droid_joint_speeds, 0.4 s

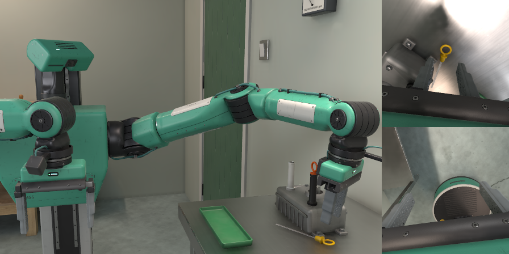R joints 109 9 -93 82 -71 92 -106, 574 61 83, 0 0 -100, 0 -100 0, 110. L joints -56 130 43 49 121 -97 -156, 640 615 76, -12 -8 -99, 54 -84 0, 39. Torso joints 382. Camera 1280 157 392, -96 23 -18, 23 97 0

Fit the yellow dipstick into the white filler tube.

[0.00, 0.00, 0.00, 0.00, 0.00, 0.00, 0.00, 0.00, -0.05, -0.08, -0.01, 0.16, -0.01, 0.14, 0.07, 0.65, 0.000]
